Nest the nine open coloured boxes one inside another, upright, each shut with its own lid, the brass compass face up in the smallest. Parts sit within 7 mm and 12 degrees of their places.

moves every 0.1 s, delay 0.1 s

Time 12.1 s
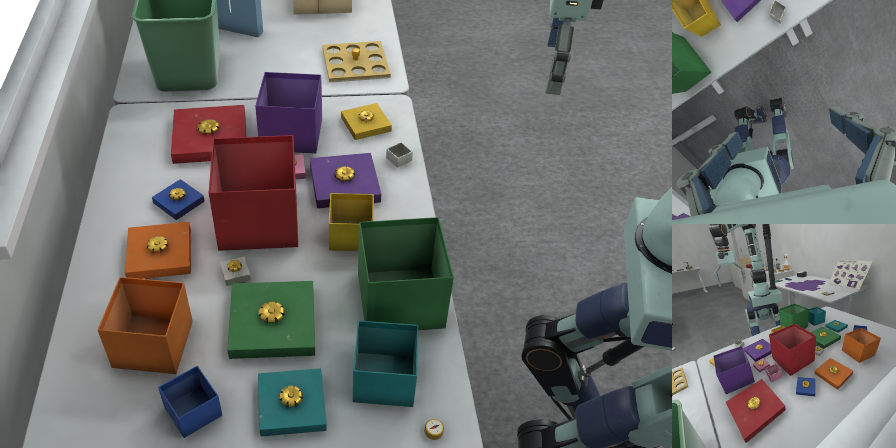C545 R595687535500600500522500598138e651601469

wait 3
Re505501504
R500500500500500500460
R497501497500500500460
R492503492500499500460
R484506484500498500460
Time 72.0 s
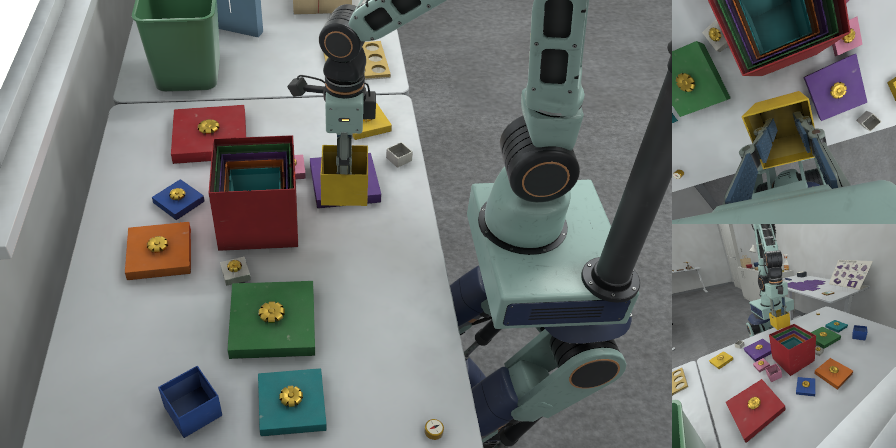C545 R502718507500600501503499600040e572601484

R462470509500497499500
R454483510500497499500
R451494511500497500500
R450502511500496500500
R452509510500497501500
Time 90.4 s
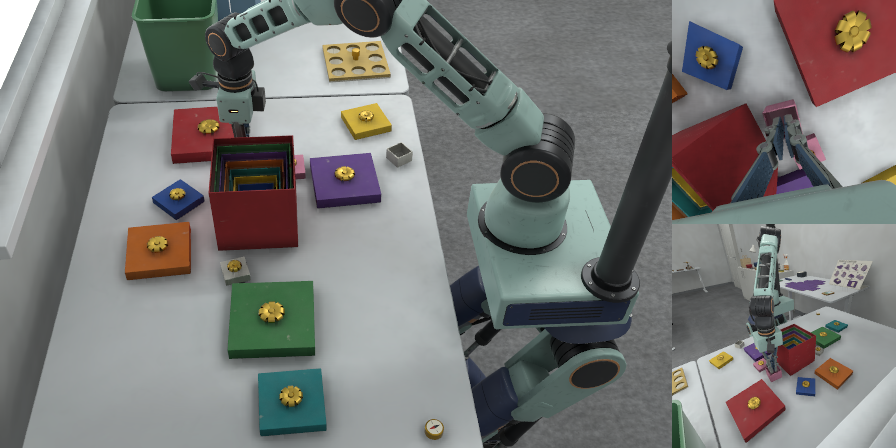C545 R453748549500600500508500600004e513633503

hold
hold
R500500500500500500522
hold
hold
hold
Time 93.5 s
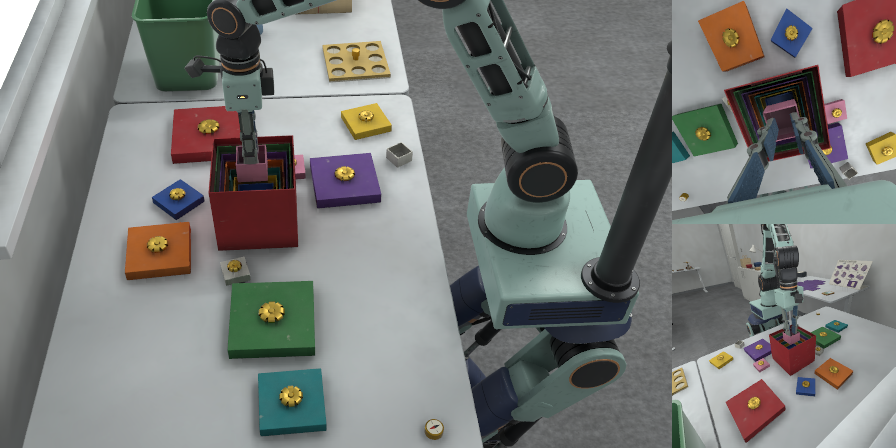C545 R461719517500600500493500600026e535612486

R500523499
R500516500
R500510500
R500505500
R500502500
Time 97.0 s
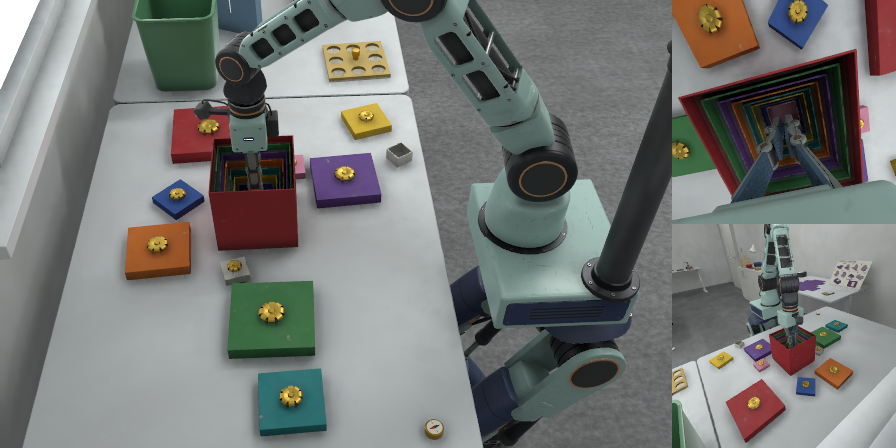C545 R462736516500600500493500600005e528616486

R511455484500499499500
R517463475500498499500
R521473467500498499500
R525482460500497499500
R527492457500496499500
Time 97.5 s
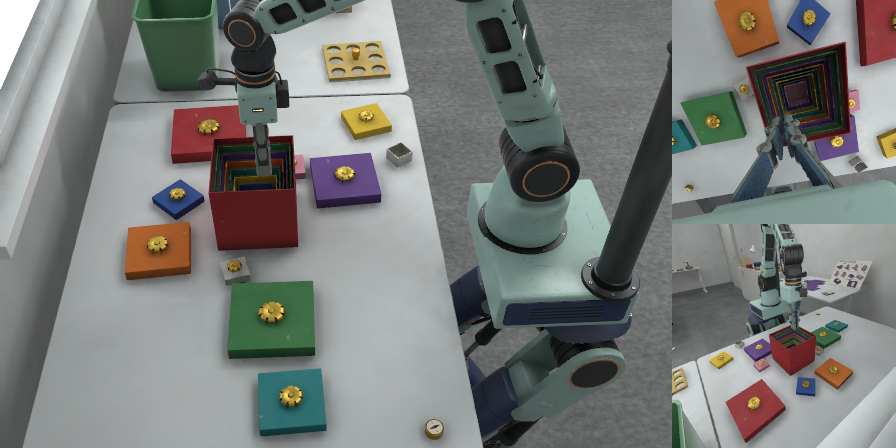C545 R469715505499600500491500600005e545607482

R529501456500496499500
R529506456499497500500
R528508457499497500500
R528509456499496499500
R527509456500495499500
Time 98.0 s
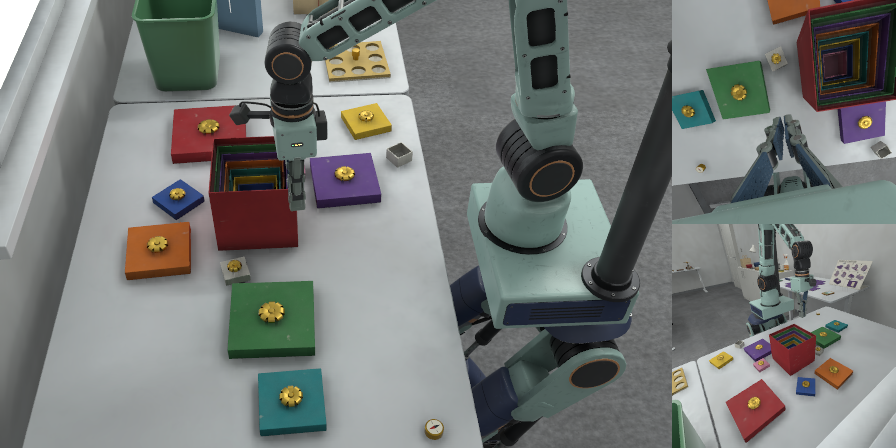C545 R485715481499600500484499599005e562602479

R527509457500495499500
R528509457499496499500
R528509457499496500500
R529509456499496500500
R528510456499496499500
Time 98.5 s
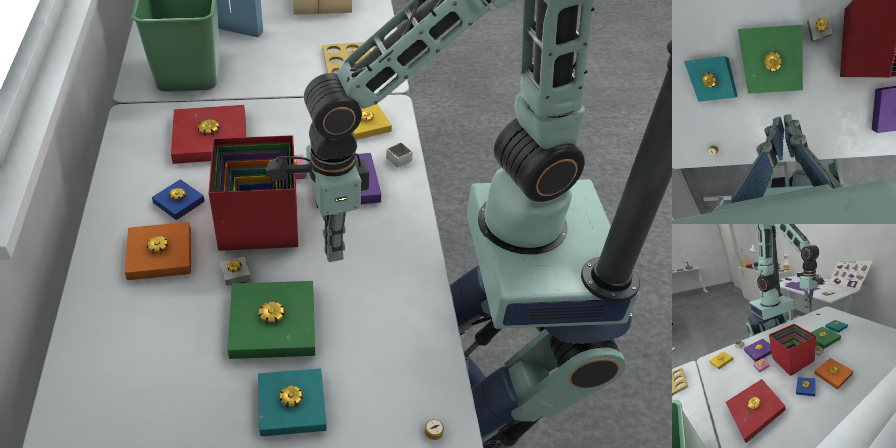C545 R500720457499600501475499597005e570601478

R528510456499495499500
R527509457499495499500
R528509458499496499500
R528511456499496500500
R527512457499496500500
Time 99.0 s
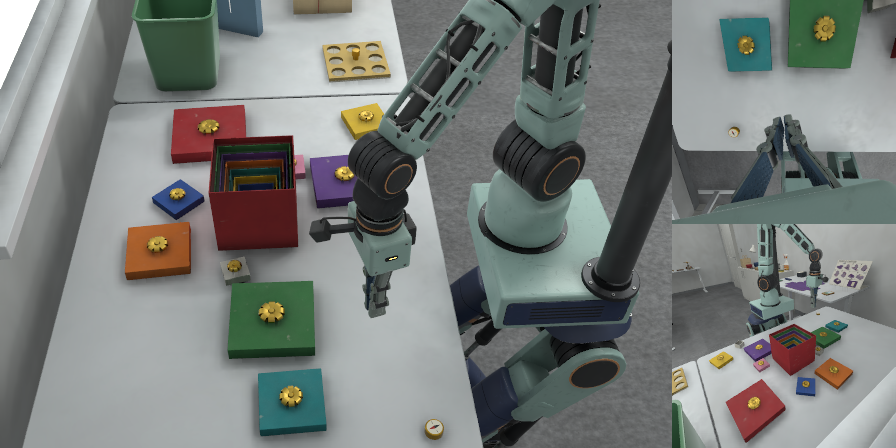C545 R516726433500600501467499594005e570601475

R527512457499497499500
R527514457499497499500
R525515461499497500500
R522515466499498500500
R518514473499498500500
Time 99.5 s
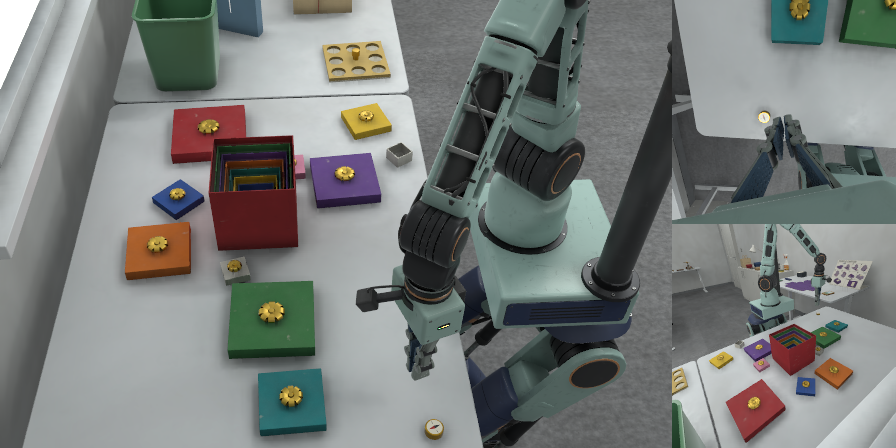C545 R531733411500600501461499592005e565603465

R512514481
R507511488
R502507495
R501504499
R500503500
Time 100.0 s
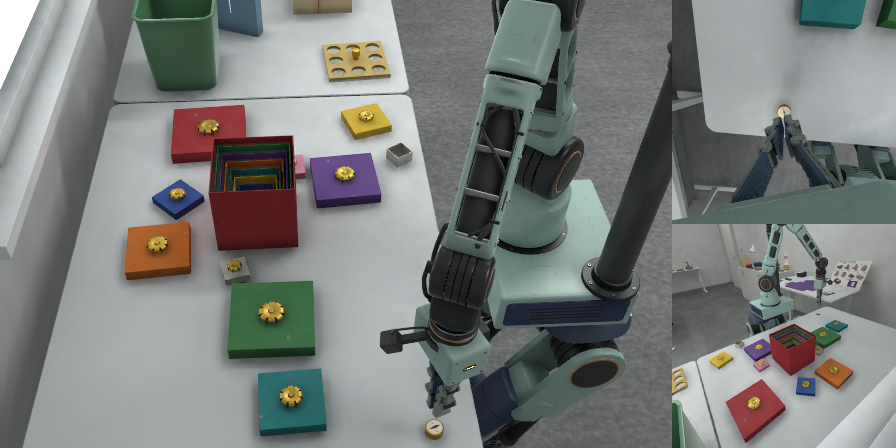C545 R537739401500600500460500591005e560606457

hold
hold
hold
R500504500500500500540
R500508500
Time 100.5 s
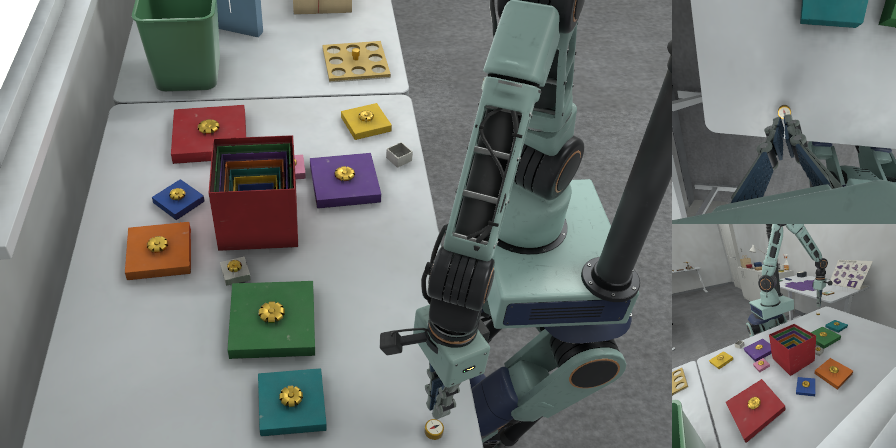C545 R537740401500600500460500592005e560606457

R500511501
R500511501
R500511500
R500511500
R500511501
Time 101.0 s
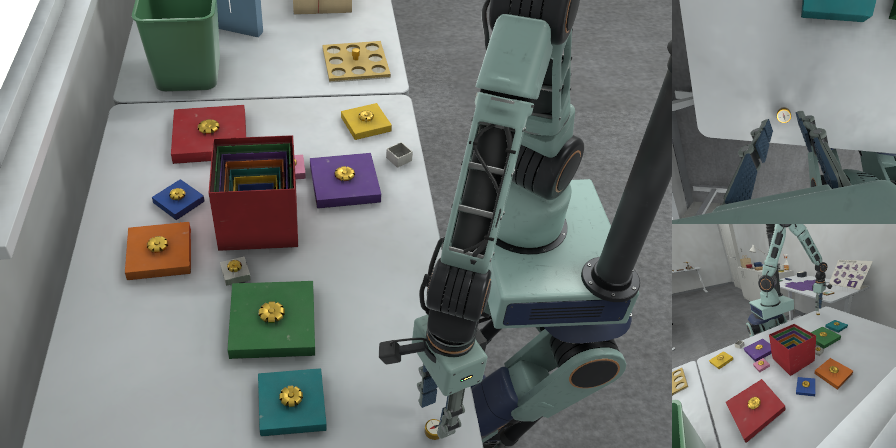C545 R537746401500600500460500592045e557607453

R500511501
R500511500
R500511500
R500509500
R500508501
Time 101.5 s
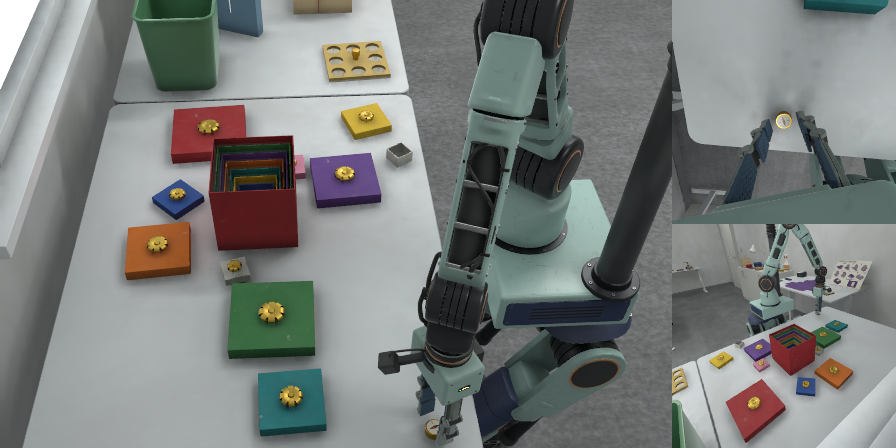C545 R537752402500600500460500592045e555610449

hold
R500501500
hold
hold
R500500500501500500478
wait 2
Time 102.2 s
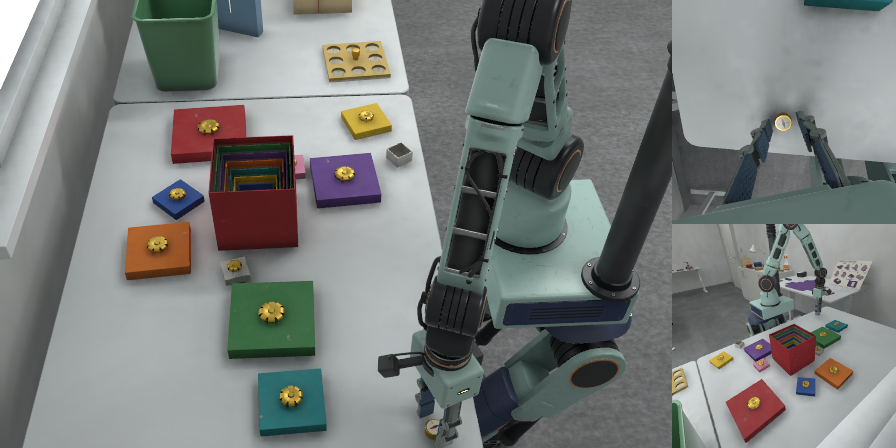C545 R537753402500600500460500591045e554611447

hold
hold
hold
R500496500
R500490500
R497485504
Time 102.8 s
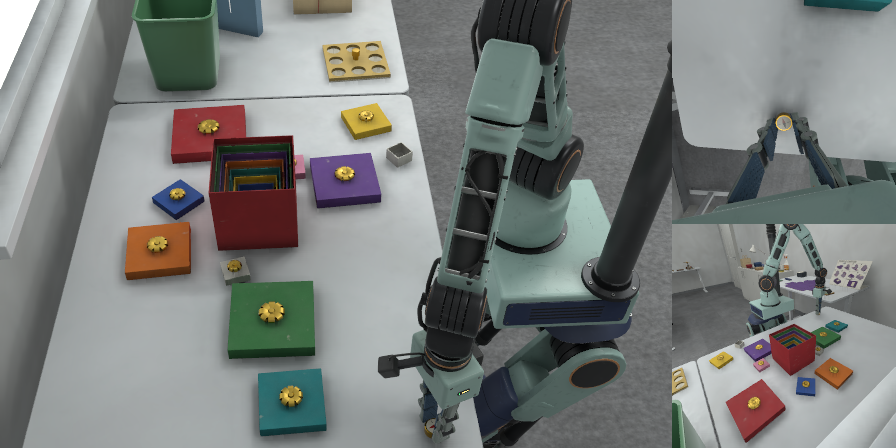C545 R537753402500600501460499591026e554610448

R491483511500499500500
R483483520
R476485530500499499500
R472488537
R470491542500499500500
